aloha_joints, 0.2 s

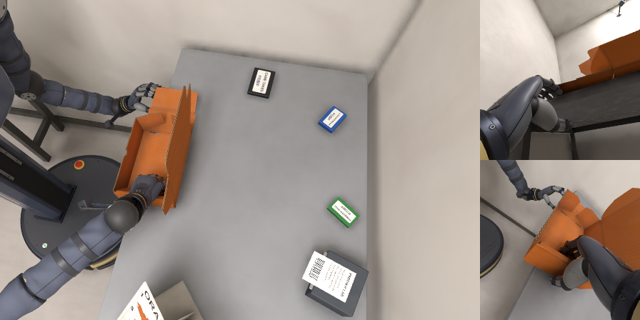R joints 51 35 -70 95 84 -59 -44, 468 -46 817, 0 3 -100, -2 100 3, 40, tips 15 19 124, 21 73 125, 4 74 125, -13 75 122, -28 77 109. L joints -14 -2 25 60 163 -85 -145, 386 301 757, 99 -15 3, 0 -20 -98, 58, tips 15 -10 124, 20 -83 125, 4 -83 125, -13 -84 122, -27 -86 109. Torso joints 698. Base. Camera 762 -294 1732, -5 41 -91, 98 18 2
[-0.237, -0.042, 0.441, 1.049, 2.844, -1.480, -2.531, 0.60, 0.015, -0.010, 0.124, 0.020, -0.083, 0.125, 0.004, -0.083, 0.125, -0.013, -0.084, 0.122, -0.027, -0.086, 0.109, 0.894, 0.608, -1.222, 1.656, 1.474, -1.023, -0.765, 0.41, 0.015, 0.019, 0.124, 0.021, 0.073, 0.125, 0.004, 0.074, 0.125, -0.013, 0.075, 0.122, -0.028, 0.077, 0.109, 0.698, 0.000, 0.000, 0.000]

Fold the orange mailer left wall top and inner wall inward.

[-0.293, -0.043, 0.410, 1.205, 2.840, -1.386, -2.390, 0.60, 0.015, -0.010, 0.124, 0.021, -0.083, 0.125, 0.004, -0.084, 0.125, -0.013, -0.084, 0.122, -0.027, -0.086, 0.109, 0.892, 0.600, -1.233, 1.640, 1.462, -1.026, -0.764, 0.26, 0.015, 0.024, 0.124, 0.020, 0.073, 0.126, 0.004, 0.074, 0.126, -0.013, 0.075, 0.122, -0.028, 0.077, 0.109, 0.697, 0.000, 0.000, 0.000]
